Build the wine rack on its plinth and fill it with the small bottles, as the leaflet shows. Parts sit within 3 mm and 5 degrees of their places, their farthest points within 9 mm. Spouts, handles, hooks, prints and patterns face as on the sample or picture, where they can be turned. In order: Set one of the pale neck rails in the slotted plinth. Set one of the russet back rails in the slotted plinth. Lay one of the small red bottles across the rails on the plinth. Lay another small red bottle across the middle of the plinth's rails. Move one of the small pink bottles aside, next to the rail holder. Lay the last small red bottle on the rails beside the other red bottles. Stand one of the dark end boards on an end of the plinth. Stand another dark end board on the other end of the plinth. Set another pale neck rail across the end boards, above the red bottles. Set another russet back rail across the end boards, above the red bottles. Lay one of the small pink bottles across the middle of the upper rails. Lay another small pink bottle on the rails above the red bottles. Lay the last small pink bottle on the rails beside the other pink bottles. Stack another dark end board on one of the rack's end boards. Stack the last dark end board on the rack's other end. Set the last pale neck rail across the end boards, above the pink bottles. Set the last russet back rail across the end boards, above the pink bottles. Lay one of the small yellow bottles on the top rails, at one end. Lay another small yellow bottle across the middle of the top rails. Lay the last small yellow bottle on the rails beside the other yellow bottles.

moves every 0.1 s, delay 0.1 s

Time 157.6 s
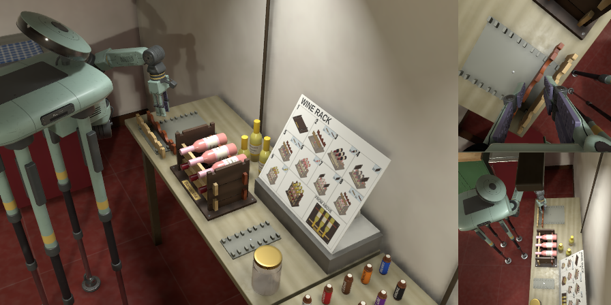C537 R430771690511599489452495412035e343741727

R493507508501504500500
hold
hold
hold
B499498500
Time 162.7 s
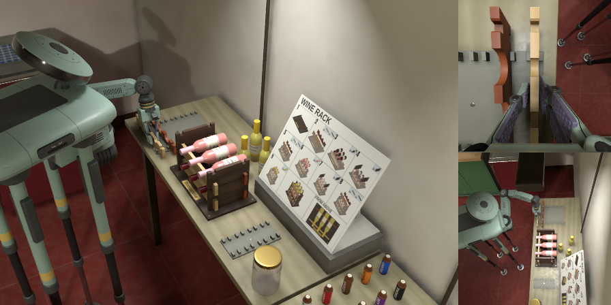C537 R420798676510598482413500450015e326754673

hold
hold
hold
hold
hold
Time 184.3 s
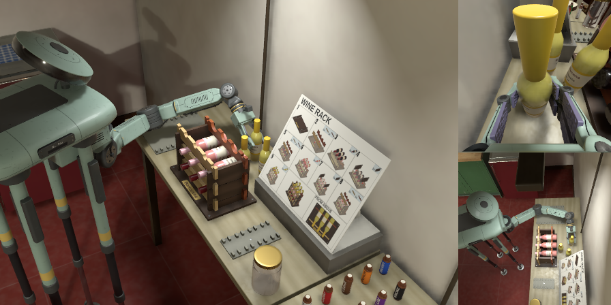C537 R531783653547558434419500442049e417775685

R499475501
R500480501
R500487500
hold
hold
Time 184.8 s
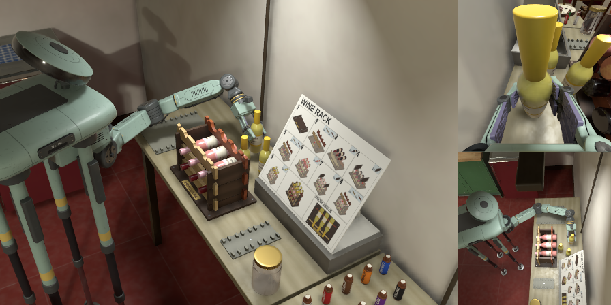C537 R531773653547558434419500442049e418770685

hold
R497491499502502500500
R494483498505504499500
R490476496510507498500
R486473494514510498500
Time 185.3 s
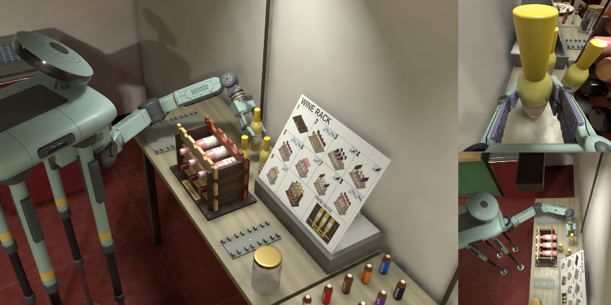C537 R530769653545561435417503445049e419765685

R482469492517513498500
R479468491519515497500
R478468491520516496500
R478469491520517496500
R478472492520517497500
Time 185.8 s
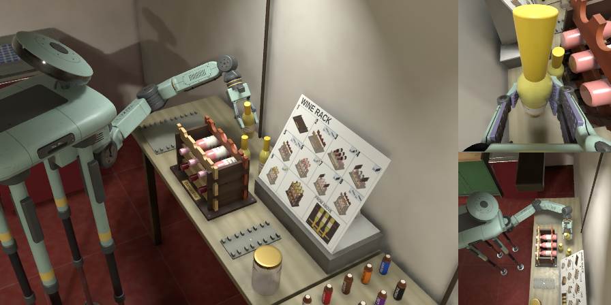C537 R520754648533579449406522473049e420747683

R479475492520516496500
R478477491521517496500
R478480492521517496500
R478485491519517496500
R477489490519517495500
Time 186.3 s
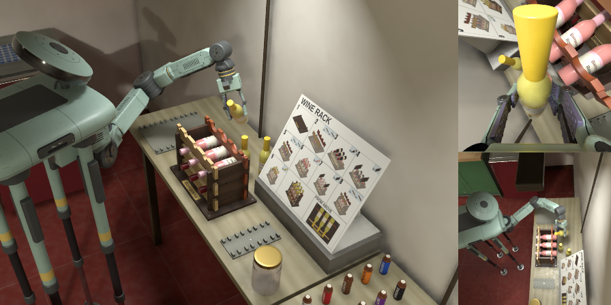C537 R508742643526593473406531513049e418733680

R476492490519517495500
R477494490520517494500
R476496490520516494500
R476496489520516494500
R476496489519516495500
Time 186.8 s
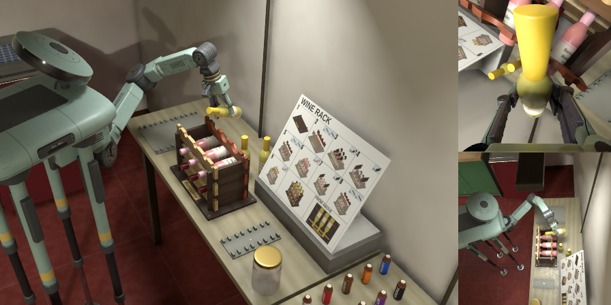C537 R496740637532595500419527552049e410726680

R477497489519516495500
R477498490520516494500
R477499489519516494500
R480500490517514495500
R484503492514511496500
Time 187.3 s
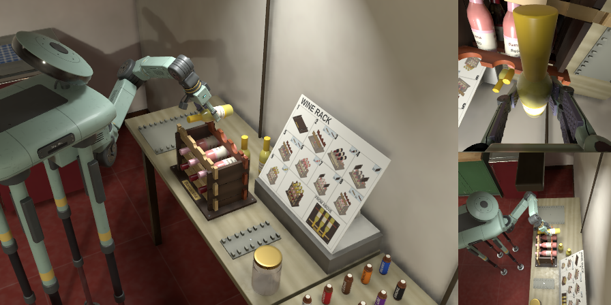C537 R484739631544587522441510580049e402722681

R488507494510508497500
R492512497506505499500
R496518499
R499520499
R500518499500500499500
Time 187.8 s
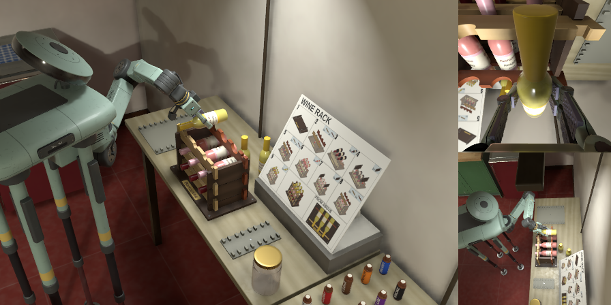C537 R479746629549582529450500587049e400724683

R499514499
R499510500e501507503
R500507500
R500503500
hold
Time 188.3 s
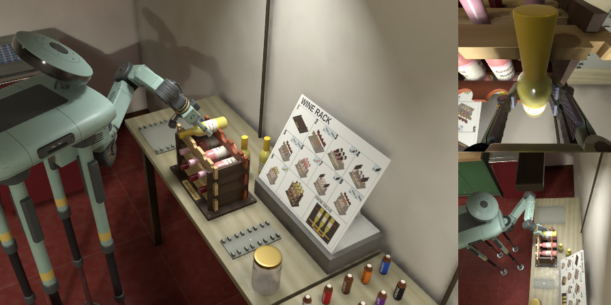C537 R480753629550582528450500587049e400727684

hold
R500501500500500500510
hold
R500500500
hold
